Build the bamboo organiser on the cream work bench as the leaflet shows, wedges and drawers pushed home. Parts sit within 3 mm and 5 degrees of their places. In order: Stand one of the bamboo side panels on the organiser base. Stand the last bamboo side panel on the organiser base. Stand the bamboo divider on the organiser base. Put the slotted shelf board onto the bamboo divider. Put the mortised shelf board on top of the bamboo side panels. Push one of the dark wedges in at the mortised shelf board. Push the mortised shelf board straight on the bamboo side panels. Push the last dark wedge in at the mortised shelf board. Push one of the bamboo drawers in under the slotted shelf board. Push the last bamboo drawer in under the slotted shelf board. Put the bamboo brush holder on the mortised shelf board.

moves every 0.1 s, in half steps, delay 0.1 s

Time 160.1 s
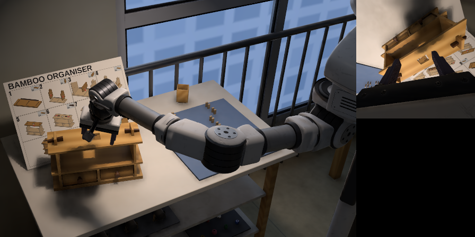C535 R449717539481592534403477508072e529664460

R556482586489528517500
R555490588489528515500
R553496589487528516500
R552500592487530516500
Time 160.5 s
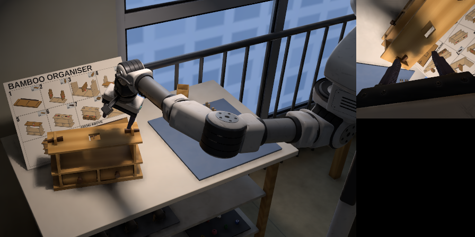C535 R462715557476592530411467531072e528657466

R550502592487530516500
R550506592484528515500
R550510592484528515500
R548514593484528515500
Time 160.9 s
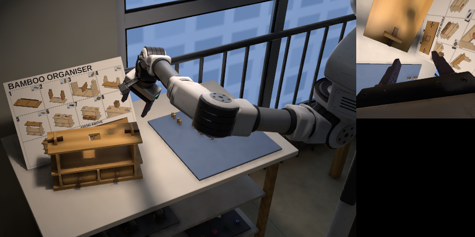C535 R473716577471592525424462553072e524652479

R548514593484528515500
R547518591484528515500
R545518592483528513500
R545520592483526513500
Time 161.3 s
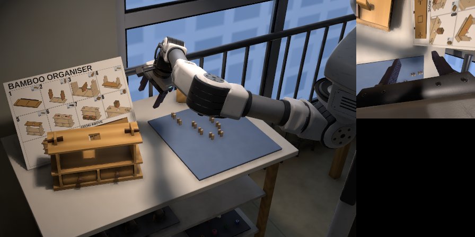C535 R485720600466592520444463574072e521650497

R545522592483526513500
R545524590483528511500
R543526591481528512500
R543528591481528512500
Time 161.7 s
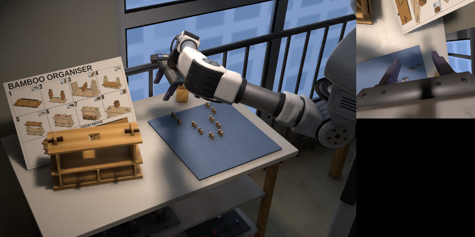C535 R493725617461591515462469587072e521652519

R545530592481528512500
R543530591481526512500
R543532591481526512500
R542534589480528510500
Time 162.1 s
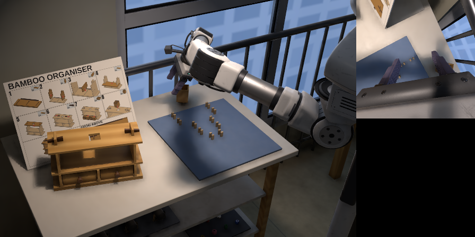C535 R503732636456589510483480597072e527657542

R542536589480528510500
R540540588480526510500
R539544586481524507500
R535548575485518506500
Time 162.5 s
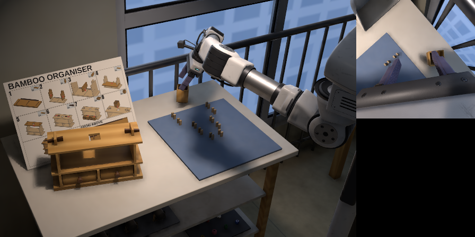C535 R512741655453588506503495600072e539667564

R528548562491512505500
R520538546
R511528530
R505514513
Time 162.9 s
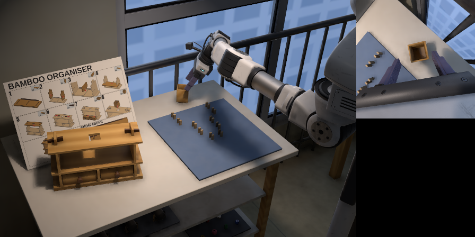C535 R518750666451587504508500600072e550676575

R501504504
hold
hold
R492514501
R485526501
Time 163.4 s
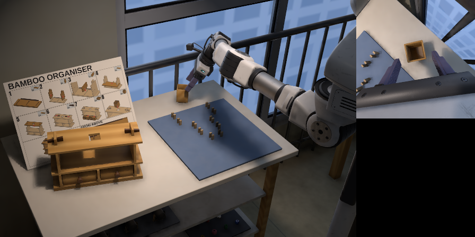C535 R517750666451587505508499600072e550677576

R482536503
R480538503
R481536501
R483526500
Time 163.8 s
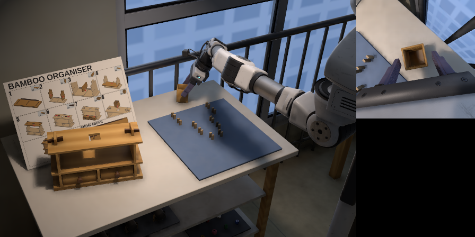C535 R513758667451587505508499600072e552683577

R491514499
R498504501
hold
R500500500500500500460
R500500500500500500460
R500500500500500500460
hold
